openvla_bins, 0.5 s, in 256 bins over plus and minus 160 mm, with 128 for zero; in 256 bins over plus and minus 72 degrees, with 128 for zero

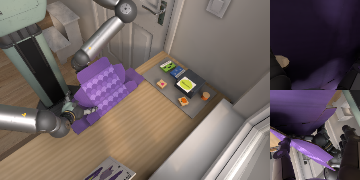R -262 62 862, 6 -32 95, -91 -40 -8, 126, tips 0 -74 145, 23 74 147, 0 74 147, -23 74 147. L -220 45 1014, 25 76 60, 67 31 -68, 126, tips 0 103 124, 23 -102 129, 0 -100 130, -23 -104 127. Base. Camera 1608, 5 -56 -83

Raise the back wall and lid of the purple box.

157 142 99 128 128 128 243 128 119 126 128 128 128 128 128 128 128 128 128 128 128 128 128 128 128 255 128 128 128 128 128 128 128 128 128 128 128 128 128 128 128
